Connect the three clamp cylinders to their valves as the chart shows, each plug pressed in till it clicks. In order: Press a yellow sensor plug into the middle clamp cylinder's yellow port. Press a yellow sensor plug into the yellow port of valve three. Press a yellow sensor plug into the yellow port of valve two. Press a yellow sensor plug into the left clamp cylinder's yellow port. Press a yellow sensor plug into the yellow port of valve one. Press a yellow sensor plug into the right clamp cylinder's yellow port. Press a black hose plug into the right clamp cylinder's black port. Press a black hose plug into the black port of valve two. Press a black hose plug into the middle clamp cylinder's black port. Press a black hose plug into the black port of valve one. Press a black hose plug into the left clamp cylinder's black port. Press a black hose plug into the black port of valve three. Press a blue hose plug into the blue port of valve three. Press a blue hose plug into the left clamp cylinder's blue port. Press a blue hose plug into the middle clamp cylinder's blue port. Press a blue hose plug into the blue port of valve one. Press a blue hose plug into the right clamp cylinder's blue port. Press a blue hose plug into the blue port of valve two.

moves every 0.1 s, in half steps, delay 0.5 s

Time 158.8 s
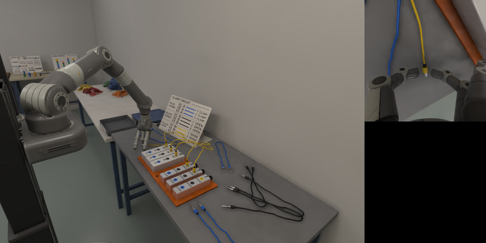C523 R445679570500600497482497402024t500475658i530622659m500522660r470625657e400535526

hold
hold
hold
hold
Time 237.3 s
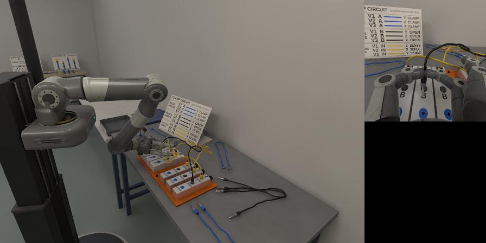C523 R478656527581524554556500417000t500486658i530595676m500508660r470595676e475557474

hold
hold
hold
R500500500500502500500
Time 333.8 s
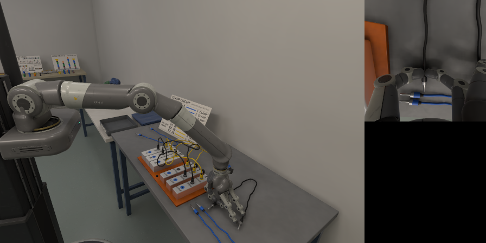C523 R550685441502600498565497424000t500486658i530622660m500509660r470622659e469558441

R498502500i500492505r500492505
Rr500492504
Ri500492505m500474482r500492504
Ri500492505r500493504
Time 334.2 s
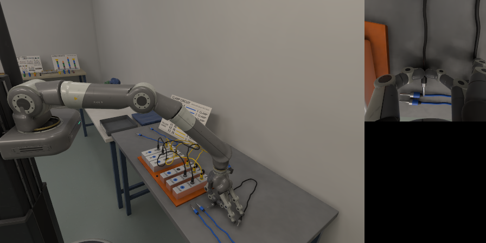C523 R550685441503600498565496424000t500486658i530614666m500509660r470613666e469557441

hold
R498498500
R496488501t500517489i500492505m500474481r500494503
R498472502
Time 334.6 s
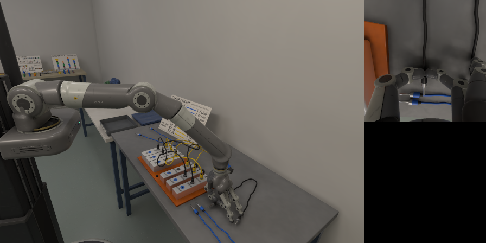C523 R550685441503600497565496424000t500487658i530611668m500509660r470603672e469557441

R500454502i500493504
R500448500
R500446500
R500454498i500497501
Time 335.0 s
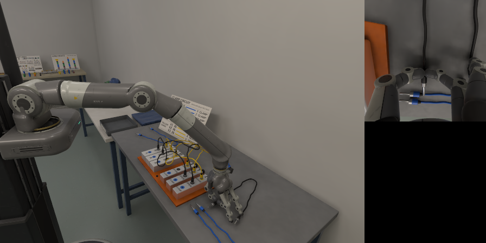C523 R550684441503600497565495424000t500487658i530608670m500508661r470599674e469556441

R500462500
R500476500
Ri500497501
hold
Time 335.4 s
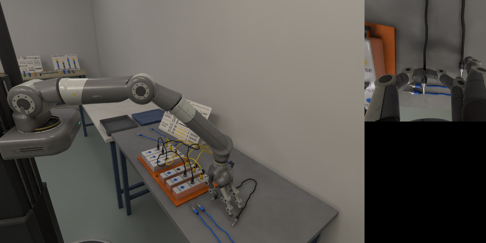C523 R550675441503600498565496424000t500487658i530601674m500508661r470595676e468549442

hold
hold
R499482506502502500500
R500462514
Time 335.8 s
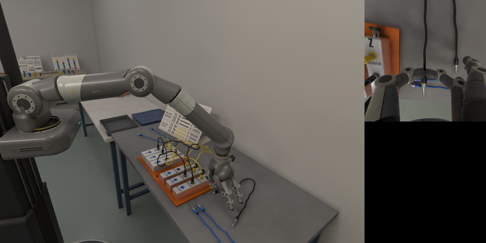C523 R550668441503600498565496424000t500487658i530598675m500508661r470595676e467542442

R504438524502502500500
R503422530502504502500
R504406538504506499500
R503398546504506499500e480438511
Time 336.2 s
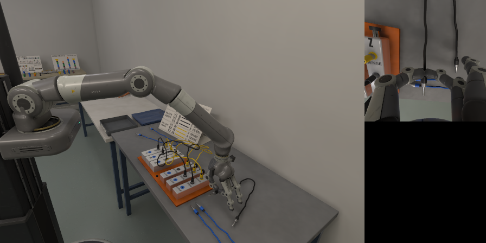C523 R550668441502600498565497424000t500487658i530596676m500508661r470595676e467542442

R501398559504506499500
R502404564504506497500
R505422566504506497500
R504436564504506497500
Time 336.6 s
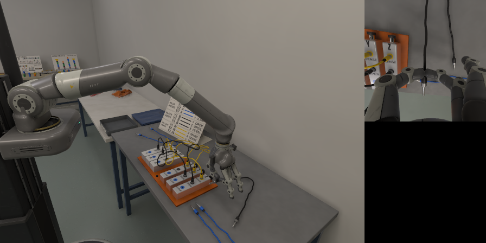C523 R551653447503600500563498422000t500487658i530596676m500508661r470595676e465533444

R503452556504506497500
R504462548504504497500
R502472536504502499500
R502480524504502499500
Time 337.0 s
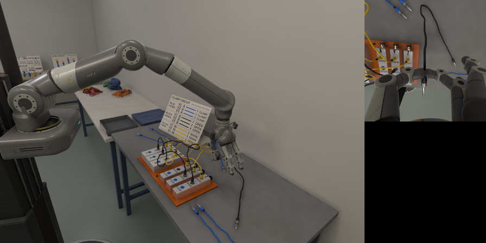C523 R552631460506600502559499419000t500487658i530596676m500508661r470595676e460520448

R500490512
hold
hold
hold
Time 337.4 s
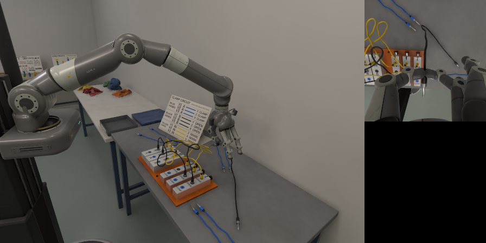C523 R552621472508600505556500417000t500487658i530596676m500508661r470595676e457515453

hold
B497500500
B485500500
R498498500500500498500 B469500500
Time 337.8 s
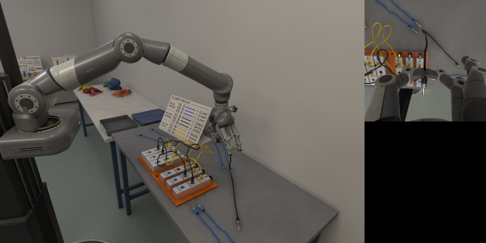C523 R553619474508600506555501416000t500487658i530596676m500508661r470595676e456515454

B457500500
B452500501
B454500501
B464500501
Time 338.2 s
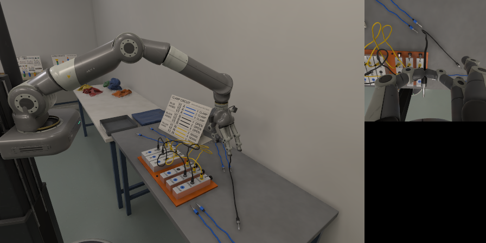C523 R552620474508600506555501416000t500487658i530596676m500508661r470595676e456515454

B479500500
hold
hold
hold
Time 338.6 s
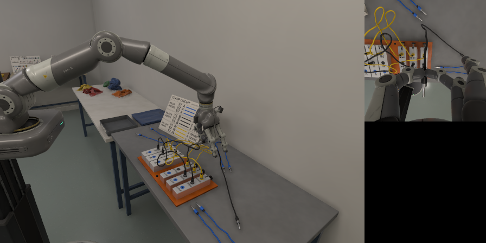C523 R533619470509599506555500416000t500487658i530596676m500508661r470595676e439514450

hold
hold
hold
hold
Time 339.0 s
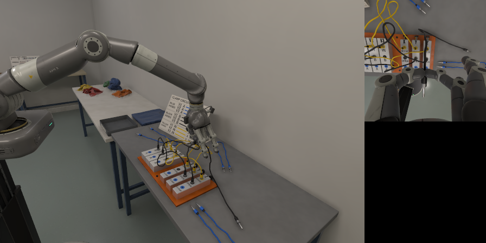C523 R525619468509599506555500417000t500487658i530596676m500508661r470595676e429514448

hold
hold
R494500501502500498500
R491502506503502493500
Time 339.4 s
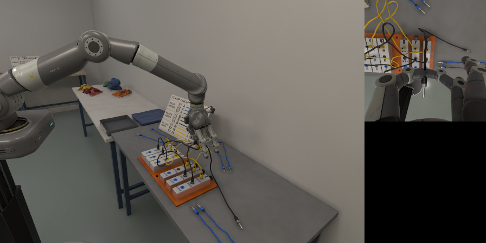C523 R526619468509599506555500416000t500487658i530596676m500508661r470595676e429514448

R483500509506504489500
R477500510508504485500
R471500511509506478500
R464502514510508474500
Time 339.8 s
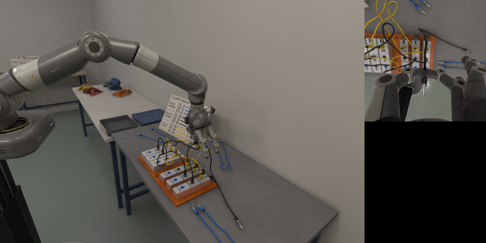C523 R526619468509599506555500416000t500487658i530596676m500508661r470595676e429514448

R460502517510508472500
R458500517509508470500
R458502517509510470500
R458502517509512470500
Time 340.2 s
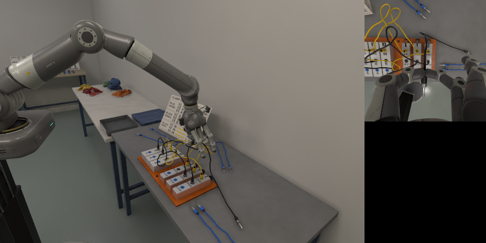C523 R522620470519598510553499415000t500487658i530596676m500508661r470595676e425506447

R458502519511510468500
R458502519511508468500
R460504517509508468500
R464504516509508468500
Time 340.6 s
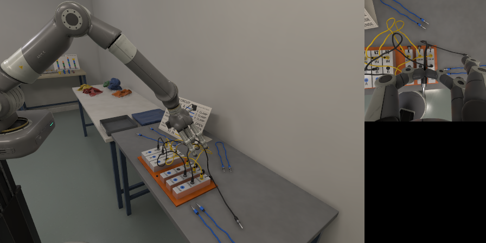C523 R514620474540590515546494411000t500487658i530596676m500508661r470595676e415493446

R464508518509504468500
R466512518511502470500
R470518515513500469500
R474526514513496469500
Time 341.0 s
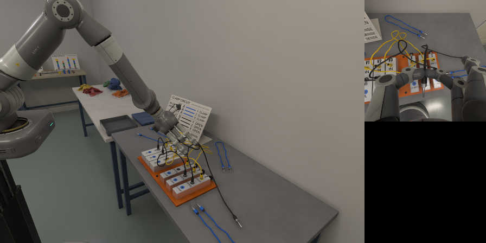C523 R505621478561577518538492408000t500487658i530596676m500508661r470595676e409487446

R478538516516494471500e559570505
R484550511516492473500e568588505
R491562506516492475500e574610504
R496572503518492475500e576626496
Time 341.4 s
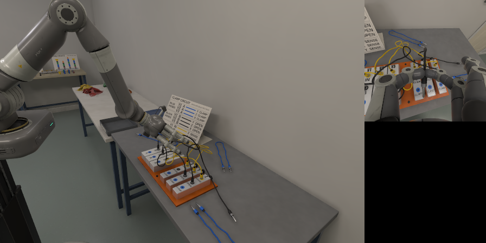C523 R497622482577560521532491406000t500487658i530596676m500508661r470595676e411489446

R505580503516492475500e570640485
R513582504514492475500e559646478
R521576507515494477500e545640477
R532566513513496480500e530626483
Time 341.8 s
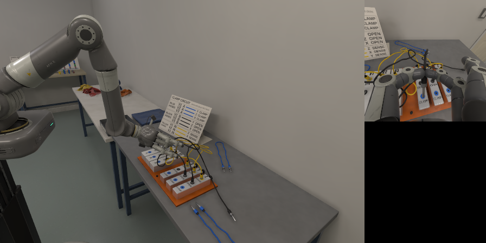C523 R493630485586541530535494406000t500487658i530596676m500508661r470595676e422503447

R541550516511498482500e517602491
R543532517508498485500e507574503
R539518514506500489500
R530508511505500491500
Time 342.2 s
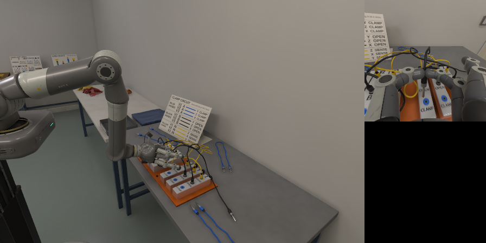C523 R494647486590521538539498408000t500487658i530596676m500508661r470595676e437531445

R519502507
R509500505
R502500502
hold
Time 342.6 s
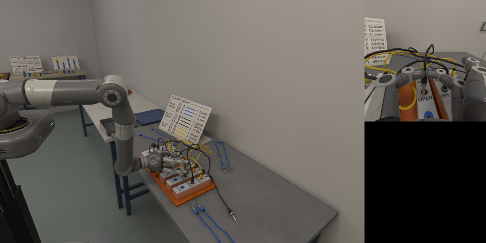C523 R503656490591506540540500408000t500487658i530596676m500508661r470595676e441553444

hold
hold
hold
hold
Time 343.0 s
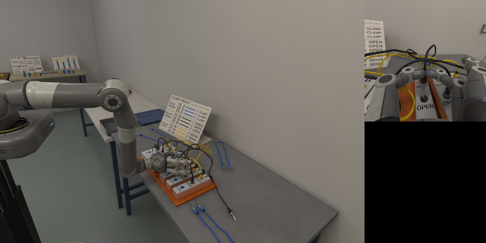C523 R507656491592503540540500408000t500487658i530596676m500508661r470595676e441557444

R502502500
R504506497
R504510497
R504512497
R502510500
R500510500
R498510498
R493506495
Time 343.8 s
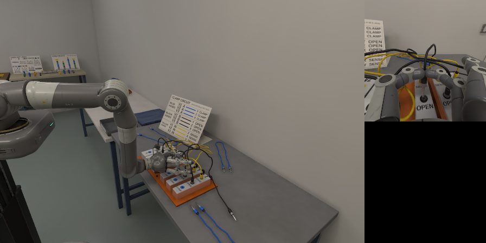C523 R507657491592503540540500408000t500487658i530596676m500508661r470595676e441557444

R491502493
R489504494
R489504494502500500500
R489504494
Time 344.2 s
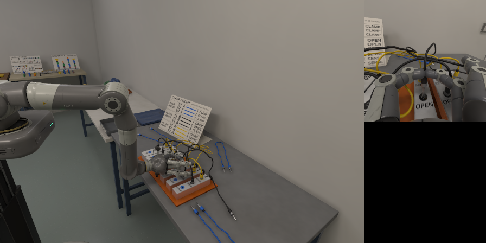C523 R507659491591503540540500408000t500487658i530595676m500508661r470595676e441560444

R487502494
R487502494
R487502494
R487502494498500502500
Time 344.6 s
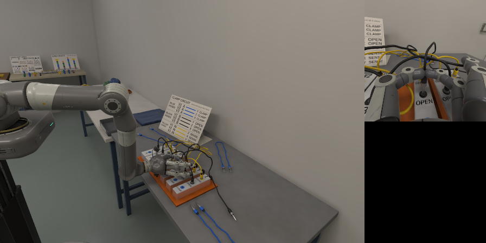C523 R506659490591503540540500408000t500487658i530595676m500508661r470595676e441560443

R487504494496500503500e499496506
R491508495496500503500
R496512499495500505500
R496514499493500507500
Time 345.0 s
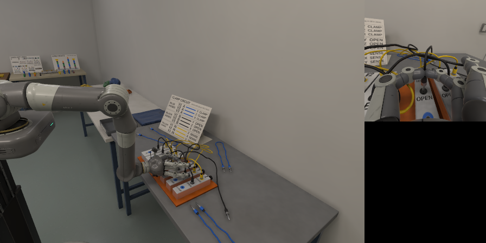C523 R504660489591502540540500408000t500487658i530595676m500508661r470595676e441561442

R495514497493502507500
R495512497495502507500
R495514497495500507500
R493516497493500507500
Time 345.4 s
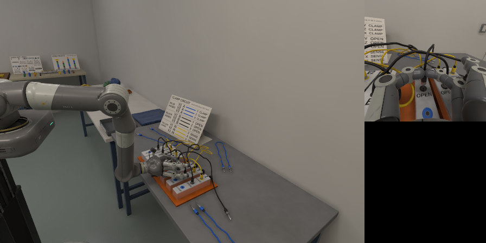C523 R502660488591503540540499409000t500487659i530595676m500508661r470595676e441561443

R493518497493500507500
R493520495493500507500
R495520497493502507500
R493520495493502507500
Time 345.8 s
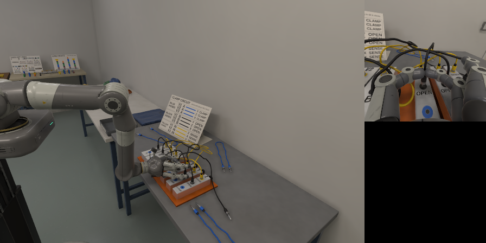C523 R503662489592507540540497408000t500487659i530595676m500508661r470595676e441560444

R493518495493500507500
R495518495493500507500
R493518495
R493518495
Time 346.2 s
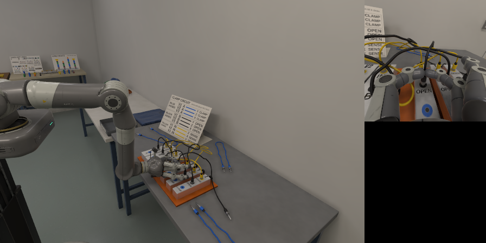C523 R503663489591511540541495409000t500487659i530595676m500509661r470595676e441558446

hold
hold
R498508498498500502500t500515489i500502499m500476483r500503499
R498498500500500500500t500505495i500514493m500490491r500514493
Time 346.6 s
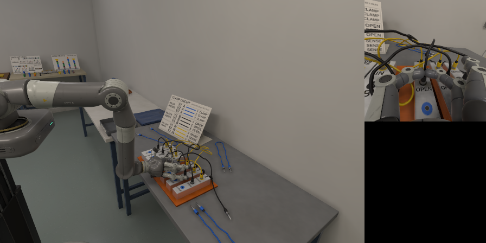C523 R503665489591514539540492409000t500486659i530595676m500508661r470595676e440557448

R489492496499500504500t500494498i500521488m500508497r500517491
R478484491496502511500t500489500i500517490m500514499r500521487e496454511
R466464487491502518500t500488500i500516489m500516500r500516489
R463442486489504522500t500492500i500512490m500510502r500512490
R473418486490506524500r500507494e477364481
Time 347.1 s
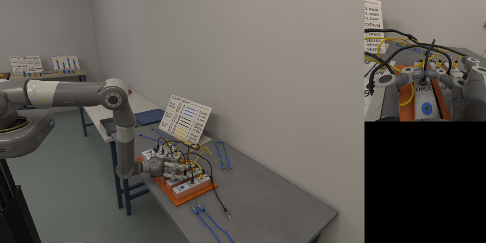C523 R503665489591515539541492409000t500486659i530596675m500508661r470596675e440557448

R480402491489508522500r500505496e470358452
R489390496489508522500e458356430
R498386498489506522500m500499500e445360422
R512394496490506524500t500501500e432372444
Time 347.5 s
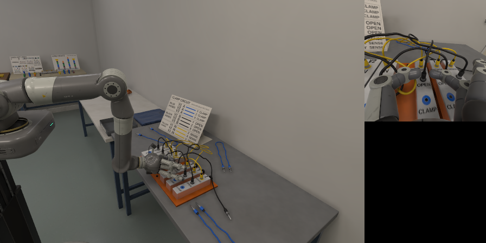C523 R498660487589525537540492409021t500477658i530618663m500521660r470619662e439548449

R523412490492506526500e424386482
R530436487490504526500e429408501
R536456482488502528500e442434505
R539472478489500530500e455454509
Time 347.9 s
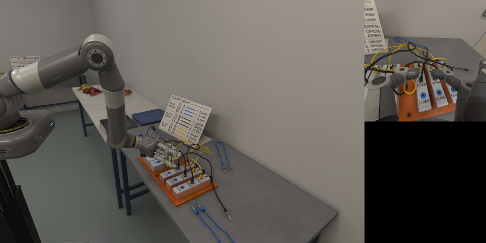C523 R494639485586542529536492407025t500475657i530625657m500523660r470623659e433518440

R543480475489496530500e467470520
R543486475485490531500
R543490477483486531500
R543490477479482532500
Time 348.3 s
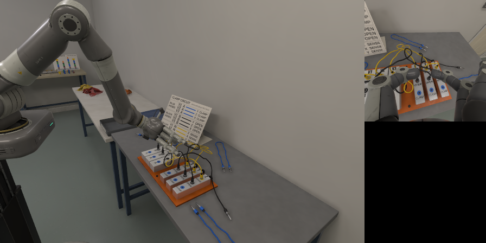C523 R499622482577559522533492406023t500475657i530625656m500522660r470623659e418494434

R540490473476476530500
R535490468472468529500
R529494457470460529500
R525498451470452529500
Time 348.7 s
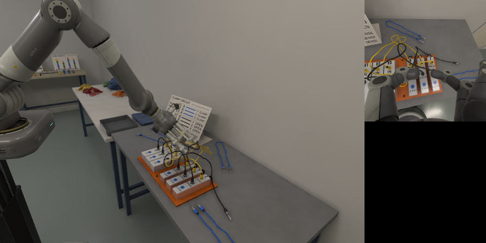C523 R508619476561577519540490409023t500476657i530625656m500522660r470623659e411487438

R518502446472446529500
R510502448476442526500
R506500450479440522500
R505500455485442519500
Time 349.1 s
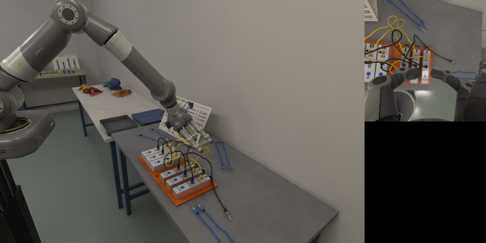C523 R516617469536592513565485426023t500476657i530625656m500522660r470623659e414493449

R504500459488446516500
R504502465492454511500
R504500473495462509500
R502500477495472507500
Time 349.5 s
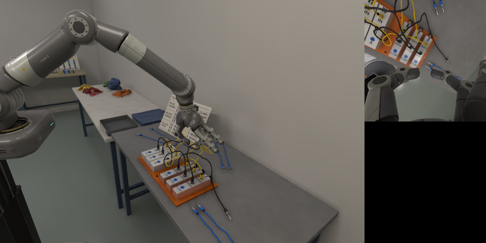C523 R519617458516599506590488458023t500476657i530625656m500522660r470623659e421500446

R502500486497482505500
R501502494499490504500
R500500498
hold
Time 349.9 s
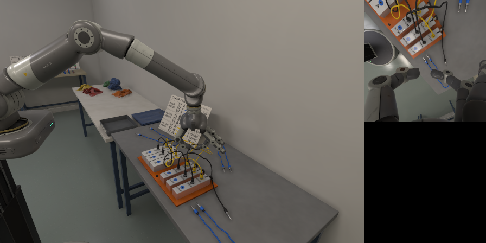C523 R519617449503600502600497500023t500476657i530625656m500522660r470623659e427508439

hold
hold
B507500500
B521500500
